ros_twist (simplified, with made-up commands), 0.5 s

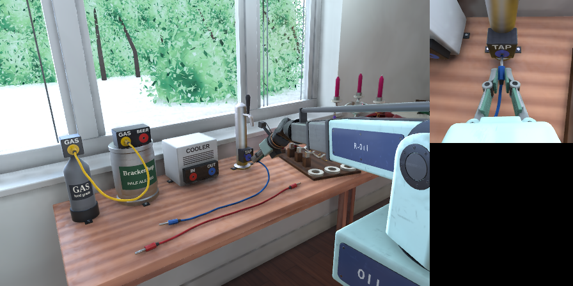R -230 -782 850, 5 -74 -67, -100 -7 0, 13. Base. Camera 502 115 1269, -49 -82 -29, -85 52 -5

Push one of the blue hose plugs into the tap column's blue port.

twist: {linear: {x: 0.001, y: -0.054, z: -0.002}, angular: {x: -0.03, y: 0.01, z: -0.12}}
gripper: {position: 0.000}
cmd_vel: {linear: {x: 0.000, y: 0.000}, angular: {z: 0.000}}
